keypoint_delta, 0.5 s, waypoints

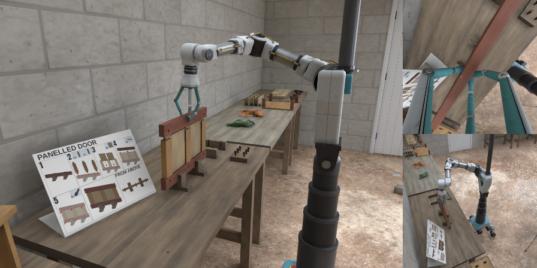R -62 317 1343, -7 100 2, 92 7 -39, 14, tips 0 -23 199, 2 8 194, -6 7 196. Base. Camera 1439, 0 28 96, 100 0 0

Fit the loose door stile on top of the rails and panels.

R497514496483499510519501494t500540483i475478483m527471482 B500500500
